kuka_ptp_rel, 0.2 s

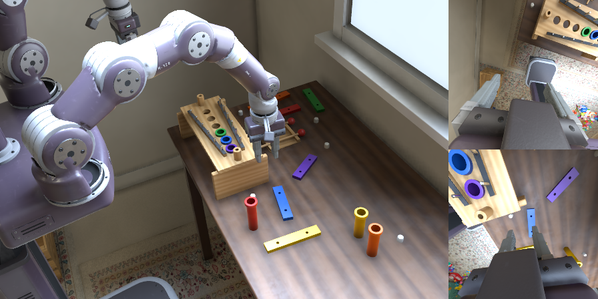R joints -9 61 15 69 1 35 -67, 534 -107 877, 0 0 -100, 97 -25 0, 37. L joints 22 8 23 115 0 34 -22, 343 313 1064, 0 0 -100, 0 -100 0, 94. Torso joints 790. Base. Camera 36 -942 1743, 31 69 -65, 87 -48 -10

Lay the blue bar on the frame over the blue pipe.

R: PTP_REL {A1 3.62, A2 5.27, A3 -0.18, A4 -3.99, A5 0.74, A6 -1.10, A7 -2.61}
L: PTP_REL {A1 0.04, A2 0.00, A3 0.00, A4 0.01, A5 0.02, A6 0.00, A7 -0.06}
